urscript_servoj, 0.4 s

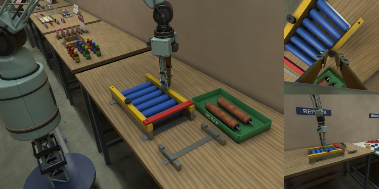R joints 35 43 107 0 30 -158, 641 -430 116, 0 0 -100, 83 55 0, 30. Torso joints 244. Base. Camera 71 -1301 715, 37 76 -54, 86 -49 -10
servoj([0.6117, 0.7450, 1.8725, -0.0063, 0.5257, -2.7650])
rq_move(211)
set_torso([0.244])
set_base([0.000, 0.000, 0.0000])

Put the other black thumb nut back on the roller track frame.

servoj([0.6130, 0.7468, 1.8714, -0.0015, 0.5258, -2.1269])
rq_move(255)
set_base([0.000, 0.000, -0.0002])
